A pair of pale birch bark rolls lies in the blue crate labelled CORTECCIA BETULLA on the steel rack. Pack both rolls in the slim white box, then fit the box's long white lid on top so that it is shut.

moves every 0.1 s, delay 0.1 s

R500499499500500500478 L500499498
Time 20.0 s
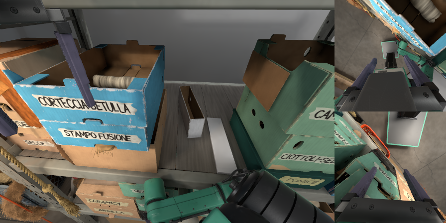C537 R489678296500600500423500436080e562604292 L461530286500600500577500564080e441499220

R499499492
R496499482499500500500
R493500472497500500500
R490500464494500501500
R491499465492500501500
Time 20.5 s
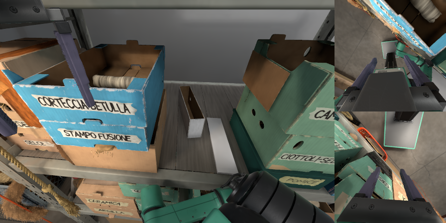C537 R487678287500600496423497436058e560606290 L461530286500600500577500564080e441499220

R494499473492500501500
R496499483494500501500
R499499493497500500500
hold
hold
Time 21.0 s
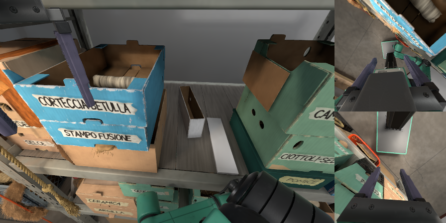C537 R484678277499599486423490437058e558609287 L461530286500600500577500564080e441499220

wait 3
R500499499
hold
hold
R500499498
R500494498e500494501 L500494498e500494500
R500485499e500485501 L500485498e500486500
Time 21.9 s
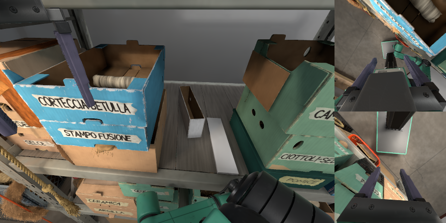C537 R484678277499599486423490437058e558609287 L461530286500600500577500564080e441499220

R500479499e500480501 L501479498e500480501
R501477499e500479500 L501477498e500479501
R501479499e500479500 L500479499e500480501
R500484499e500482500 L500484499e499482500
R500492500e499490500 Le499490499
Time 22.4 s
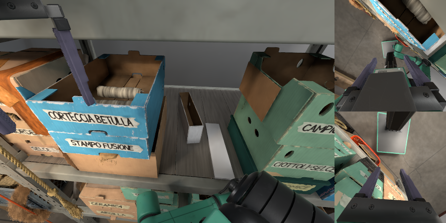C537 R484677277499599486423490437058e558609287 L461530286500600500577500564080e442500220

L500498498
hold
hold
hold
R496494489496502499500
R492487479492505498500
